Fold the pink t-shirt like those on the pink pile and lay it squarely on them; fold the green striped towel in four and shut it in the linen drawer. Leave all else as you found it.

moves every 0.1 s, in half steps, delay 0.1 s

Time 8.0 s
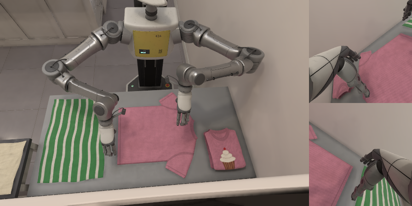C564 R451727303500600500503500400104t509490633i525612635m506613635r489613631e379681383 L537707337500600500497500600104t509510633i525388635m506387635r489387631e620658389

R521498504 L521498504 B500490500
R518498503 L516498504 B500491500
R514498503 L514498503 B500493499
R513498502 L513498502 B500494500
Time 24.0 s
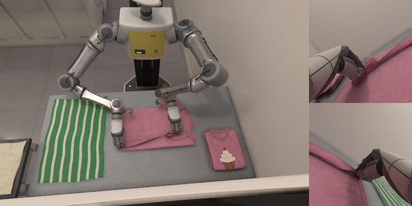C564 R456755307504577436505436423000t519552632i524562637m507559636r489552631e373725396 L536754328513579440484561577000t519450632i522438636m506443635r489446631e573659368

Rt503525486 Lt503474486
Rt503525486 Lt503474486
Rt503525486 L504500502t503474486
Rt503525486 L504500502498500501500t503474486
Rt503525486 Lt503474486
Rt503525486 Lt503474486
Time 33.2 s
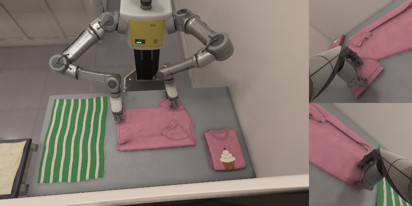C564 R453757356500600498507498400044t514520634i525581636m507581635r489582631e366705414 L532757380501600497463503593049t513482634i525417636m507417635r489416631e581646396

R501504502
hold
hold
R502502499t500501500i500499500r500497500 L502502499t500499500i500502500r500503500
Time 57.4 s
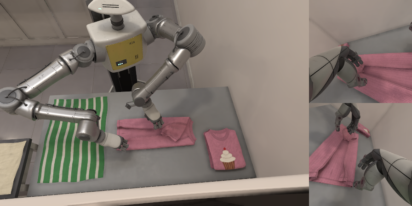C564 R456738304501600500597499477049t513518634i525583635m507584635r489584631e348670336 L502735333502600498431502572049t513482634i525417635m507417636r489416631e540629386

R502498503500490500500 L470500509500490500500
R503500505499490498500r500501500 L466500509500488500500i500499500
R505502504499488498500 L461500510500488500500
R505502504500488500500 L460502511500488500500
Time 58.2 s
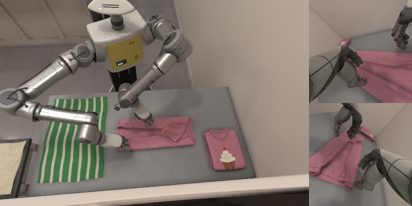C564 R457739304502600500600498493049t513518634i525583635m507584635r489585631e350671334 L488736336502600499420503560049t513482634i525416635m507417636r489416631e526631381

R505510504500486500500 L452510510500484500500
R503510505500486500500 L452510510500484500500m500499500
R504512507500486500500 L452512510500484500500
R506512506499486498500 L457512510500486500500e469536484
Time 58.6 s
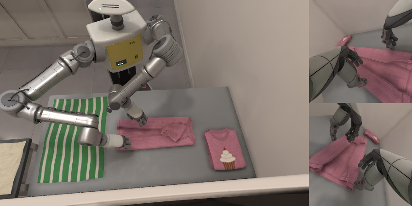C564 R457741305502600500600498503051t513517634i525584635m507585636r489585631e352672333 L478739337503600499414503551050t513483634i525416635m507416635r489415631e516635378

L474508507e508554479
Le544570476
L504498502498498501500e554578477
R502498503 Le553588479
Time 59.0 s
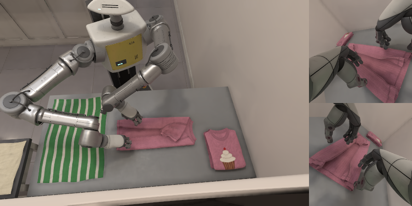C564 R458743305503600500599497510051t513517634i525584635m507585636r489585631e353673332 L472740338503600499411503546051t513483634i525416635m507416635r489415631e516645374

Le546590484
L499500503e537590487
R502502503500496500500 L487506506500496500500e504556491
R503508505500492500500 L472512508500490500500e468518494
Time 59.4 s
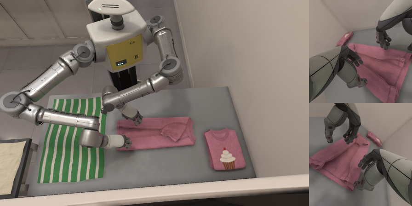C564 R458743305503600500600497509051t513517634i525584635m507585636r489585631e353673332 L472740338502600499411502545051t513483634i525416635m507416635r489415631e525662371

R503514505500488500500 L462516507498488501500e446492496
R502516503500488500500 L462518507498488501500e444492497
R505516504500490500500 L469522507500488500500e445492498
R505518504499492503500 L474526507500490500500e450502498
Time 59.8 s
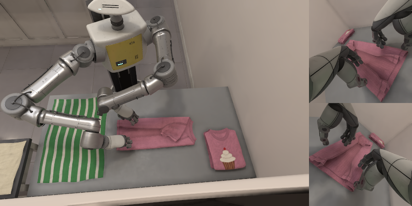C564 R458746306503600500599497516051t513517634i525584635m507585636r489585631e354675331 L465744339502600499407502538051t513483634i525416635m507416635r489415631e517663370

R503520505498494501500 L475526506500490500500e463520497
R503518505500494500500 L475524506500492500500e474540495
R503516505500494500500 L478524506498492501500e481546495
R503512505 L484522505498494501500e486542497
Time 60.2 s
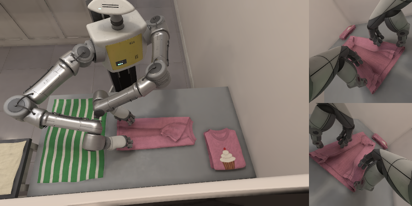C564 R459750306503600500598497521051t513517634i525584635m507585636r489585631e356678330 L460749340503600500405503531051t513483634i525416635m507416635r489415631e509666369

R502508503500498500500 L490514503e492530498
R502502503500498500500 Le495516499
hold
hold
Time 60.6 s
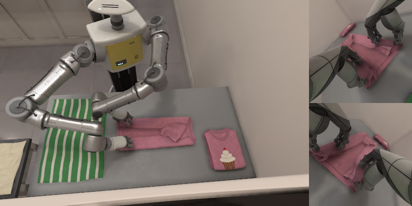C564 R459752306503600501597497524051t513517634i525584635m507585636r489585631e357679329 L457752340502600499404502528051t513483634i525416635m507416635r489415631e507671369

R501502502 L502502503
R501508502 L502508503
R502512503 L502512503
R502514503 L501514502
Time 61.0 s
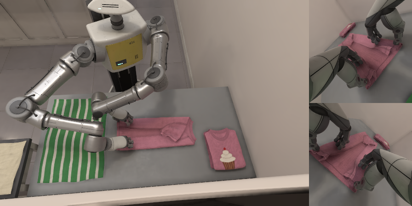C564 R460753306503600501597497524051t513517634i525584635m507585636r489585631e357679329 L457753340502600499404502528051t513483634i525416635m507416635r489415631e507672369

R502514503 L502514503
R502516503 L502514503
R502514503 L504514502
R501510502 L504510502
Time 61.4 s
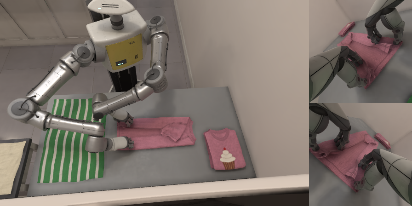C564 R460757306503600501597497524051t513517634i525584635m507585636r489585631e357681329 L457757341502600499404502528051t513483634i525416635m507416635r489415631e507674368

L502506503
Lm500499500
Li500499500
L501502502
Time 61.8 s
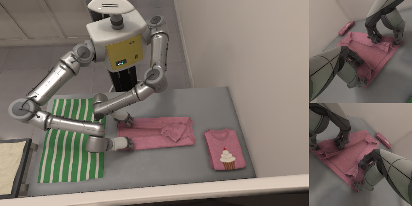C564 R460758306502600500597498524051t513517634i525584635m507585635r489585631e358682328 L457758341502600499404502528051t513483634i525416635m507416635r489415631e507675368

hold
R502504503t500502500i500498500m500497500r500498500 Lt500498500i500502500m500502500r500502500
R505504504t500506500i500497500m500498500r500495500 L505502501t500494500i499503500r500506500
R507504503t501515498i499492499m500496499r500494500 L507504500t501485498i499508499m500504499
R508504505t502527494i499486497m500493498 L509504499t502473494i499514497m500508498r500505500
R508504505t503534490i499481496m500489498r500496500 L507502500t503467490i499519496m500511498r500504500
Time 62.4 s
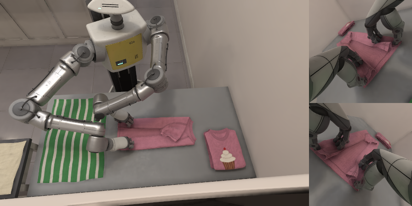C564 R460758306502600500597498524044t514522634i525581635m507582635r489580631e358682328 L458758340502600499404502528043t514478634i524419635m507418635r489420631e507675368

R508502505t502524492i499485497m500490498r500495500 L507502500t502476492i499515497m500510498r500505500
R507498503t500512496i499490498m500491499r500493500 L505500501t500488496i499511498m500508499r500506500
R506498506t498503500i499493499r500493500 L505498501t498497500i500507499m500505500r500507500
R508498505t498501501i500495499m500496500r500494500 L507498500t498500502i500505500r500506500
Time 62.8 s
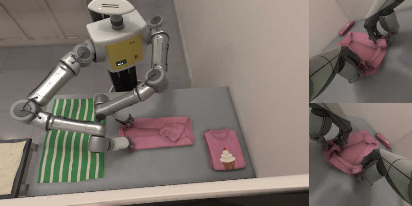C564 R462758307503600501597497524006t519547628i524567633m507571633r489574631e359683328 L459758340502600499404502528005t519452627i524433633m507429633r489426631e508675368

R508500505t498500502i500496500r500495500 L507500500t498501502i500504500m500503501r500505500
R507500503t499501501m500497501r500496500 L507500500t498500501r500505500
R507500503t499502500r500497500 L507500500t499499500m500503500r500504500
R507500503t500507498i500494499m500496500r500497500 L507500500t499495499i500505499m500503500r500503500
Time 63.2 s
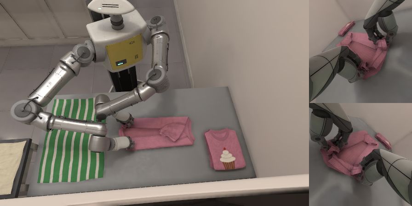C564 R463758307503600501597497524006t518544631i524565634m507568634r489567631e360683327 L460758340502600499404502528005t518456630i524436634m507433634r489433631e509674368

R509502504t500508497i500493498m500496499r500497500 L507502500t500493498i499506499m500503500r500502500
R509502504t500514495i499490497m499494498 L509500499t500487495i499509497m500505499r500502500
R508502505t501517493i498488496m499493498r500498500 L510500501t501482493i498512496m500507498r500502500
R508502505t502521490i498485494m500492497r500498500 L509502499t502478490i498514494m499508497r500502500
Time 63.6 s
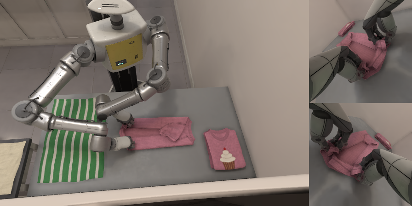C564 R464758307503600501597497524004t518544631i525564634m507566634r489564631e360683327 L462758339502600499404502528003t518455631i524437634m507435634r489436631e510674368

R508502505t502523489i498484494m500491497 L507502500t502477489i498516494m499508497r500502500
R507502503t502523489i498483494r500498500 L507502500t502477489m500509497r500502500
Rt502524489 Lt502477489m500508497
R502502503t502524489m500491496r500498500 Lt502478490m500508497r500502500
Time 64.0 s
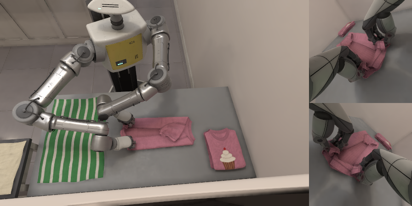C564 R465758308503600501597497524003t518545631i524564635m506565635r489562632e361684326 L463758339502600499404502528002t518454631i524437634m506436634r489438632e511674368

Rt502524489i498482493m500490496 Lt502477489i499517493m499509496
Rt502525488r500498500 Lt502476488i498518493
Rt502525488i499481492 Lt502475488i498518493r500501500
Rt503526488i499481492m499490496 Lt502475488m500510496
Rt503526488 Lt502475487r500501500
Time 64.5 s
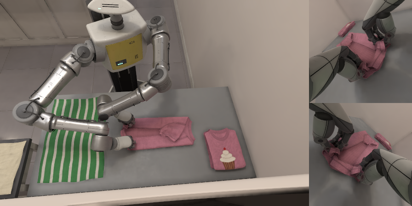C564 R466758308503600501597497524003t518545631i525564635m507564635r489560632e361684326 L463758339502600499404503528001t518454631i524437635m506436635r489440632e512674368

Rt503526487r500498499 Lt502475487i497519492
Rt503526487m499489495 Lt502475488
Rt503526487 Lt502475488
Rt503526487 Lt503474487
R501502502t503526487 Lt503474487r500501500
R501496502t503526487 L503496501500498500500t503474487
R503486501499500503500t503526487e507488496 L504484502501498502500t503474487
R505474501t503526487 L505474501502498503500t503474487
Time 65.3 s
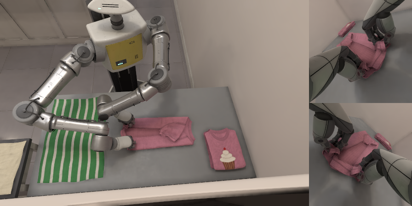C564 R466758308503600501597497524003t518545632i525564635m506565635r489559631e361683326 L463758339502600499404503528001t518454631i523437635m506437635r489441632e512674368

R507464503498500504500t503526487 L507464503500498504500t503474487m500510496e510474501
R508458505t503526487 L508460505500496504500t503474487e507458503
R509456504500500504500t503526487 L509456506t503474487e508454505
R511456503500500504500t503526487 L510456505502496503500t503474487e509454506
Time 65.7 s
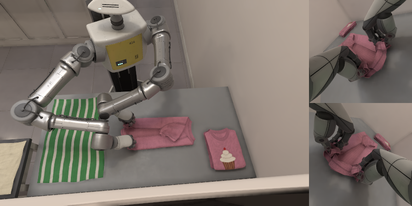C564 R467752308501600500597500524003t518545632i525564635m506564635r489559631e362679326 L464752339500600500404500526001t518454632i523437635m507437635r489442632e514668369

R513454502t503526487 L514454503t503474487e510450508
R515456502499500503500t503526487 L514456503502498503500t503474487e510454508
R515460502499500503500t503526487 L514460503499498503500t503474487
R514466503499500503500t503526487 L515468505501496502500t503474487
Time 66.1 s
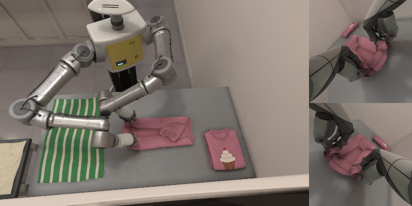C564 R469743307498600500597502524003t518545632i525564635m506564635r489558631e364675325 L466743339498600501403498525001t518454632i523437635m507437635r489442632e516658370

R512470504499500503500t503526487 L514472503t503474487
R509482504t503526487 L509482504501498502500t503474487
R504492502t503526487 L504490502t503474487
R501496502t503526487 Lt503474487
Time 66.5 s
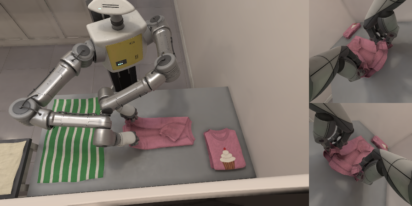C564 R471737308496600499597504524003t518545632i525564635m506564635r489558631e366673324 L469737340497600501403496523001t518454632i523437635m507437635r489442632e519654371

Rt503526487 Lt503474487
Rt503526487 Lt503474487
Rt503526487 Lt503474487
Rt503526487 Lt503474487
Rt503526487 Lt503474487
R504498502t503526487 Lt503474487
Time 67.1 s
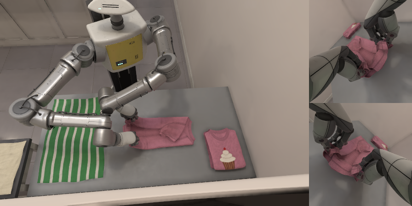C564 R471737308497600499597503524003t518545632i525564635m506564635r489558631e366673324 L469737340496600501403496523001t518454632i523437635m507437635r489442632e519654371

Rt503526487 Lt503474487
R501498502t503526487 Lt503474487
Rt503526487 Lt503474487
R502496503t503526487 L502496503t503474487
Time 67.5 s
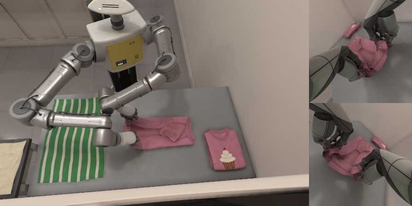C564 R471737307497600499597503524003t518545632i525564635m506564635r489558631e367673324 L469737340496600501403496523001t518454632i523437635m507437635r489442632e519654371

R509488504498500501500t503526487 L508488505t503474487
R515480502t503526487 L516480507t503474487
R522476501499500503500t503526487 L521476508499498503500t503474487
R523476500499500503500t503526487 L523476507t503474487
